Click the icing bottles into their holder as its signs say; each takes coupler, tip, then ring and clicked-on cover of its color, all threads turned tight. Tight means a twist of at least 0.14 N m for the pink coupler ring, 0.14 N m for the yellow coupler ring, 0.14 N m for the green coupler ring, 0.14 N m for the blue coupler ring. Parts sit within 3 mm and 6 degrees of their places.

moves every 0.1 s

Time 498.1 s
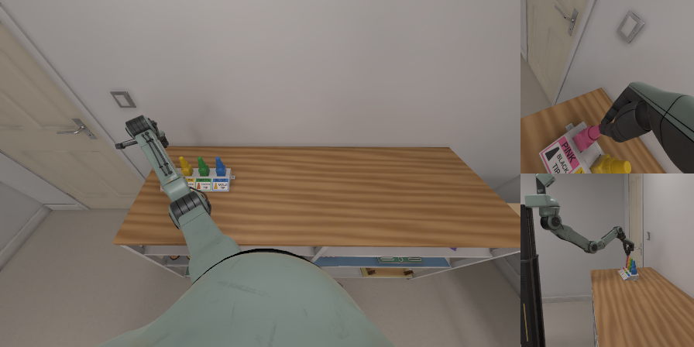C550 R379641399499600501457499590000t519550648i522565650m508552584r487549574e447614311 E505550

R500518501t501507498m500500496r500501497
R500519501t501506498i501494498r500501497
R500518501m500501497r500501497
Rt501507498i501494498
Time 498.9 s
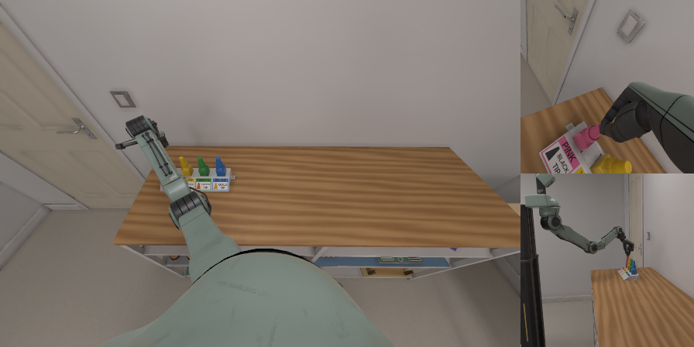C550 R379641399500600500458500591000t519549649i522564650m508553578r487550570e447614311 E505550

R500496501
R500495500
R500496500
Rt501507498
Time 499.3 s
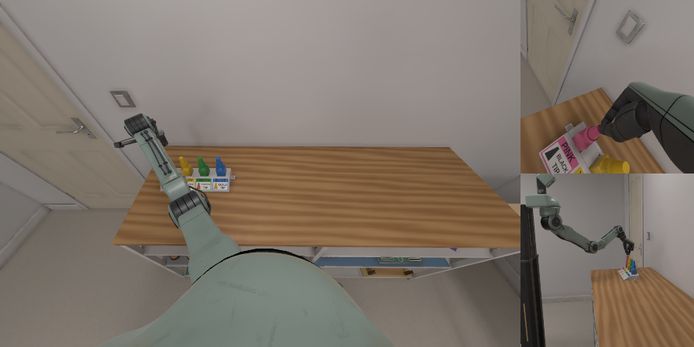C550 R379640399500600500458500591000t519550649i522564650m508553578r487550570e447613311 E505550

hold
R501499500
R503493499t501498500i500502500m500500502r500500502
R507487497t500483501i498516501m500501505r500499506
R513484495t500473500i497524500m500499506r500497508
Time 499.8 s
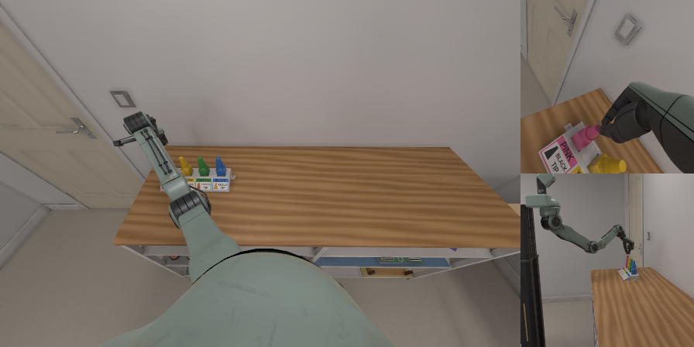C550 R380638398500600500457500590000t519548649i522566650m508553579r487550571e448613311 E505550

R519485493t500476500i498522500m500500504r500498507
R526485491i499512499m500500503
R532486488m500500503
R536486486m500499505
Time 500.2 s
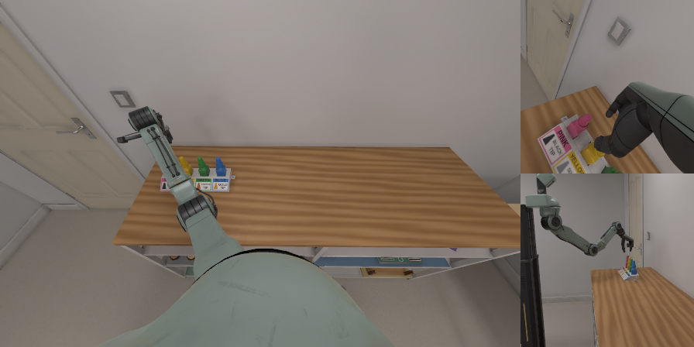C550 R392630394499600501458499591031t519522649i520591650m508553586r487548579e452619310 E505550

R539487485
R538488485
R535489487
R528491490
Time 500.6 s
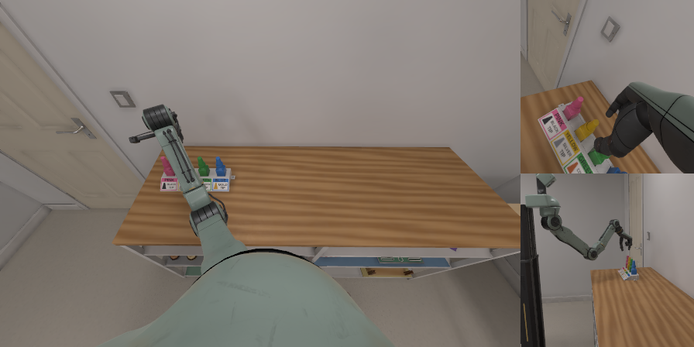C550 R408625388499600501458499591031t519521649i520591650m508552589r487548579e460626309 E505550

R522493492
R514495494
R509497497
R504499499
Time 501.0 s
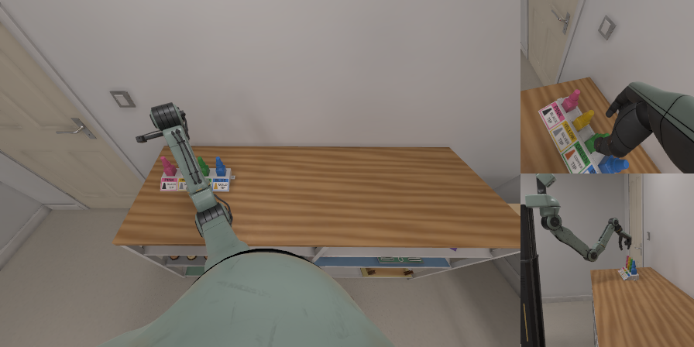C550 R415622386499600501458499591031t519521649i520591650m508552589r487548579e463627309 E505550

hold
hold
hold
hold
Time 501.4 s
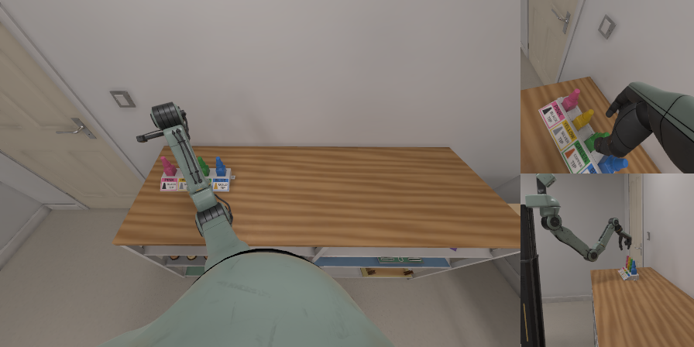C550 R415622386500600500457500591031t519521649i520591650m508552589r487548579e463627309 E505550

hold
hold
hold
hold
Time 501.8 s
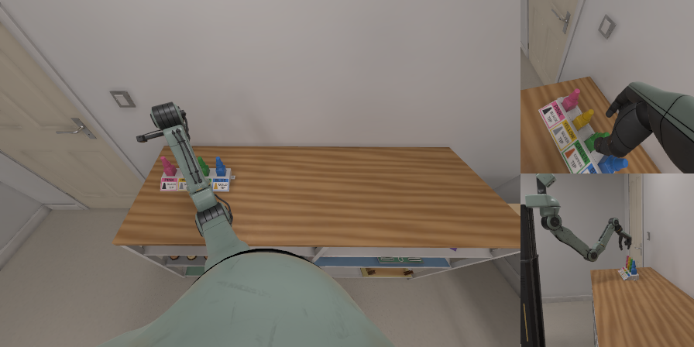C550 R415622386500600500457500591031t519521649i520591650m508552589r487548579e463627309 E505550

done
